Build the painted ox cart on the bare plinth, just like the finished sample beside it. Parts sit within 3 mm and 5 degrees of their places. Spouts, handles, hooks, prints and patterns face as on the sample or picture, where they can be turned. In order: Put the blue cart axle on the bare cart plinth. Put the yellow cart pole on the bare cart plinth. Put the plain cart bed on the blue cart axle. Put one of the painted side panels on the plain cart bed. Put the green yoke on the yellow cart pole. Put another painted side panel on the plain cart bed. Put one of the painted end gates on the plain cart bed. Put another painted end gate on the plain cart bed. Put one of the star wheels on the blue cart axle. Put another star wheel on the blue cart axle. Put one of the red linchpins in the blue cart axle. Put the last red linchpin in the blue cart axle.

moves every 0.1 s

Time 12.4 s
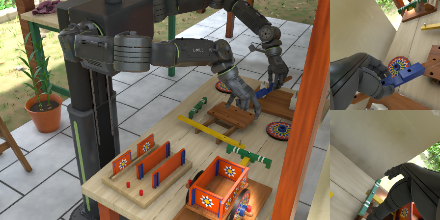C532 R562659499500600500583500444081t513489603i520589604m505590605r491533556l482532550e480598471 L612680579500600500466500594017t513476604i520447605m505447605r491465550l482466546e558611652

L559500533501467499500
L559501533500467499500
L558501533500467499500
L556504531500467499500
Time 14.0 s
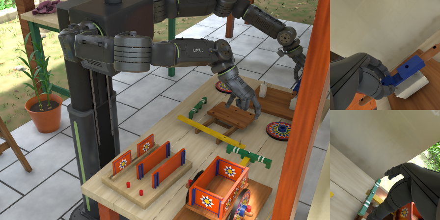C532 R562659499500600500583500444081t513489603i520589604m505590605r491533556l482532550e480598471 L645686596500600500416500555017t514476604i519446605m505446606r491465550l482466546e563616640

hold
L499500500499500501500
L499501499496499502500
L499502499494499502500
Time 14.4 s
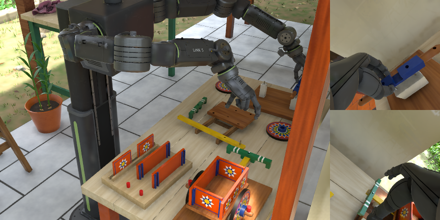C532 R562659499500600500583500444081t513489603i520589604m505590605r491533556l482532550e480598471 L645686596499600498416500554017t514476604i519446605m505447606r491465550l482466546e563616640

L499503499494499502500
L499504500495499501500
L499505500
L499507500
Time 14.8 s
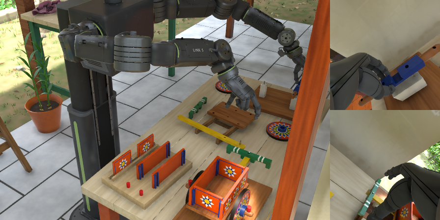C532 R562659499500600500583500444081t513489603i520589604m505590605r491533556l482532550e480598471 L645687596498600493415502553017t514476604i519446605m505447606r491465550l482466546e563618640

L499507499t499497499i500502500m500503498
L499508500
L499507500
L498507501
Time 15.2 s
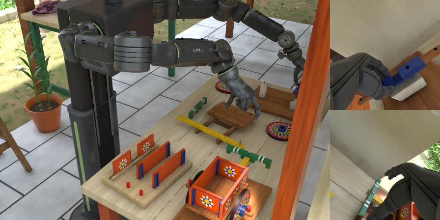C532 R562659499500600500583500444081t513489603i520589604m505590605r491533556l482532550e480598471 L645690596498600492415502553017t513477604i519447605m505447605r491465550l482466546e563620639

L498507500
L498507500
L499507500
L499507500
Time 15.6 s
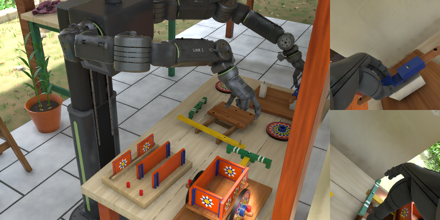C532 R562659499500600500583500444081t513489603i520589604m505590605r491533556l482532550e480598471 L645692596498600492415502553017t513476604i519447605m505447605r491465550l482466546e563621639

L499508501
L498508500
L498507500
L498506500
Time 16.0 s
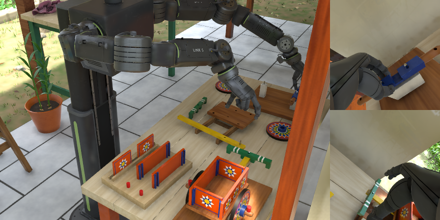C532 R562659499500600500583500444081t513489603i520589604m505590605r491533556l482532550e480597471 L645695596498600492415502553017t513476604i519447605m505447605r491465550l482466546e563623638

hold
hold
hold
R489498492500493500500 Lt499498500i500501500m500502499
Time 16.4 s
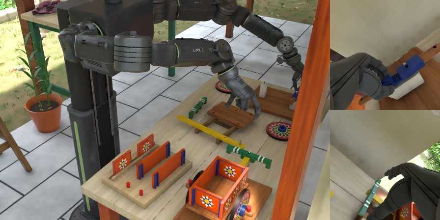C532 R562659499500600500583500444081t513489603i520589604m505590605r491533556l482532550e480597471 L645695596498600492415502553017t513476604i519447605m505446605r491465550l482466546e563624638

R478495483500485500500 L499499500t500499500m500501500
R465492473500475500500 L499498500t500501500i500499500m500499500
R458490468500470500500 L498495500t500501500i500499500m500498500
R461491470500472499500e442500471 L498487500500501500500t500502500i500498500m500498500e500489501
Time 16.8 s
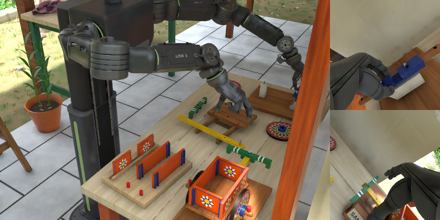C532 R551656490500600500595500469081t513489603i520589604m505590605r491533556l482532550e467597462 L645694596497600492415502553020t513477604i520445605m505445605r491465550l482466546e563623638

R468493476501478499500 L495477498500502501500t500499500i500501500m500501500e500484506
R481496486501486500500 L483474491500508501500t500503500i500497500m500498500e497478514
R490498493 L468475483500516502500i500496500m500496500r500500501l500500501
L453481476500523503500i500495500r500500502
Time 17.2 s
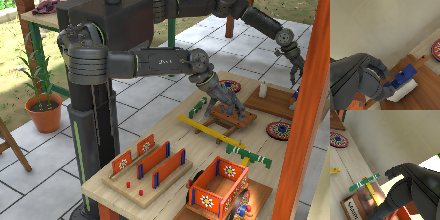C532 R545654485500600500599500485081t513489603i520589604m505590605r491533556l482532550e455598456 L638686592495600493422501562025t513480604i520442605m505442605r491465551l482466546e562617642

L443485471500528504500t500502500l500500502
L438488468500530504500m500498500
L437489466499531504500r500500502
L437490466499531504500l500500501e494497509
